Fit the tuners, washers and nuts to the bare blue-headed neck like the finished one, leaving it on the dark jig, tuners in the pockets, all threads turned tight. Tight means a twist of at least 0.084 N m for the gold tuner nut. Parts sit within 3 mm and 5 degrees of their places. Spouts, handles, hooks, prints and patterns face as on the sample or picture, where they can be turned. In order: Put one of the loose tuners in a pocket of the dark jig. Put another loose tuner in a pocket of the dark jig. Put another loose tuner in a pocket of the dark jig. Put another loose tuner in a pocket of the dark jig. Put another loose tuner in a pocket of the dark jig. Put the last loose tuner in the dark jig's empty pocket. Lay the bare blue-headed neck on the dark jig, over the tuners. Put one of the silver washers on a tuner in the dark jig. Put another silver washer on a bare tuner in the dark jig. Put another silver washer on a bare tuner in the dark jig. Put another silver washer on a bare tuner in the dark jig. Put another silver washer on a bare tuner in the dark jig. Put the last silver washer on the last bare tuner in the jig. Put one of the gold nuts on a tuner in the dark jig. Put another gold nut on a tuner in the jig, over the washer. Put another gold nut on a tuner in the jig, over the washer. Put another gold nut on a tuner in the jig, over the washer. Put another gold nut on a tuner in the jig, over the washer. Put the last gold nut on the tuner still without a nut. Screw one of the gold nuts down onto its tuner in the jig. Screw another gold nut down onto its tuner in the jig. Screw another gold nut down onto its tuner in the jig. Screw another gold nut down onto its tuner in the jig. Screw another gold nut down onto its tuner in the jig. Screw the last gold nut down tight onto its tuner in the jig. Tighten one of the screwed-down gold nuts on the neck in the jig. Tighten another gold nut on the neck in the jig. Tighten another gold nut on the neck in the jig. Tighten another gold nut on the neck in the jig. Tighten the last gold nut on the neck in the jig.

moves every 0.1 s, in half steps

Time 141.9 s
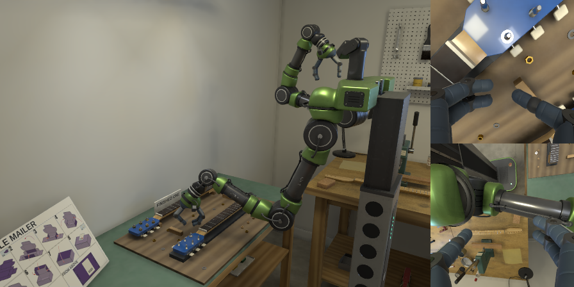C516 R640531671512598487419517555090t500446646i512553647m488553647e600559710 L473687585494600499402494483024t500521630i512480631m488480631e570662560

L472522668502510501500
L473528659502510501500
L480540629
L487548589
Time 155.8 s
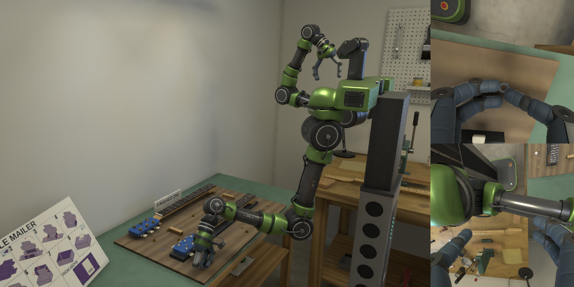C516 R640531671512598487419517555090t500446646i512553647m488553647e600559710 L491700524498600495452494413002t500511630i512489631m488494630e584666548

L500476500
L500468500500498500500
L490454510500496500500
L475440524500488500500
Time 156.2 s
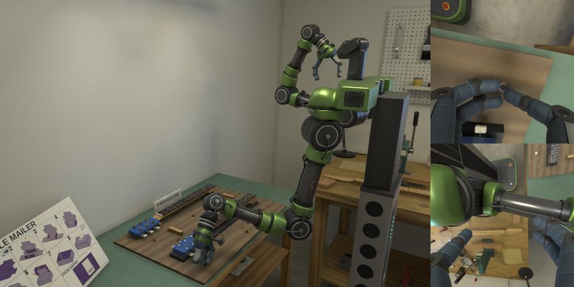C516 R640531671512598487419517555090t500446646i512553647m488553647e600559710 L490695524498600495452494412002t500511630i512488632m488494630e583666548

L442436552500470500500
L413438578500450500500
L391446598499432502500
L386456605499428502500
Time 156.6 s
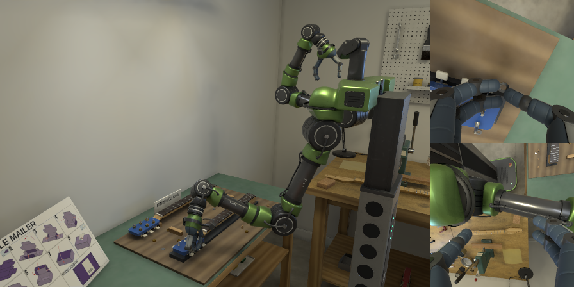C516 R640531671512598487419517555090t500446646i512553647m488553647e600559710 L479686534499600494472494404002t500511630i512488632m488494630e566661551

L401472591499438502500
L425488572499456502500
L456498543502474501500
L479500522502488501500
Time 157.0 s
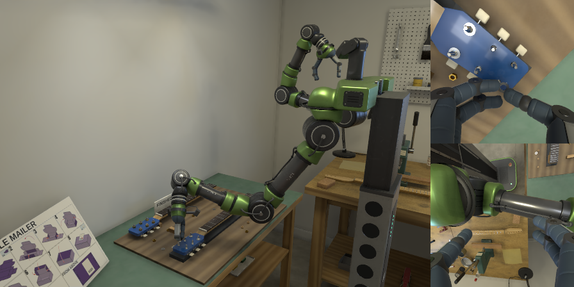C516 R640531671512598487419517555090t500446646i512553647m488553647e600559710 L465683547500600493501493400002t500511630i512488632m488494630e548652556

hold
hold
hold
hold
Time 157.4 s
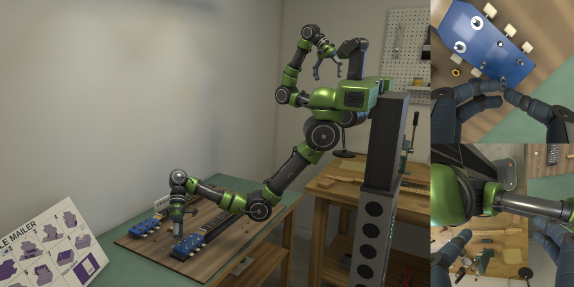C516 R640531671512598487419517555090t500446646i512553647m488553647e600559710 L464683548500600494503494400002t500511630i512488632m488494630e547651557

L501500498
L501502496500502500500
L501506496t500497498i500506496
L502510497
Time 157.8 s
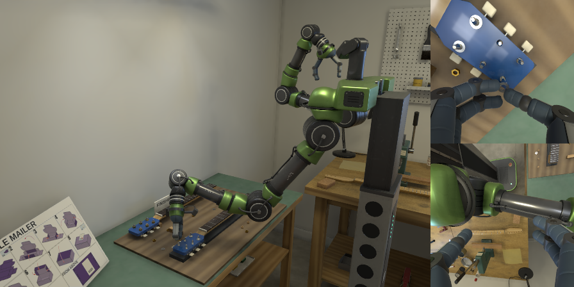C516 R640531671512598487419517555090t500446646i512553647m488553647e600559710 L464684547500600494502494400002t500511630i512489632m488494630e547651557

L501512498
L503512500
L502512501
L503512500
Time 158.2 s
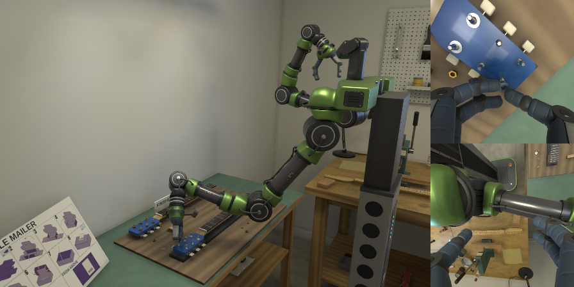C516 R640531671512598487419517555090t500446646i512553647m488553647e600559710 L464686547500600494502494400002t500511630i512489631m488494630e547651556

L501512498
L501512498
L501512498
L503512500
